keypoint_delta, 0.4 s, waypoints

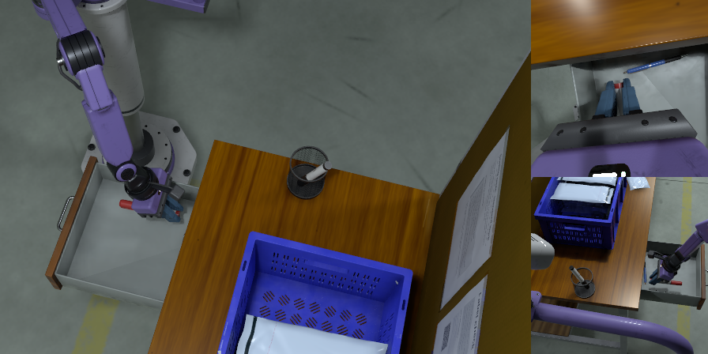R -134 1634 646, 42 90 -9, -20 -1 -98, 15. Camera 2430, 4 91 41, 100 -4 0

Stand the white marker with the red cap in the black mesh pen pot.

R496381537571444467577443498
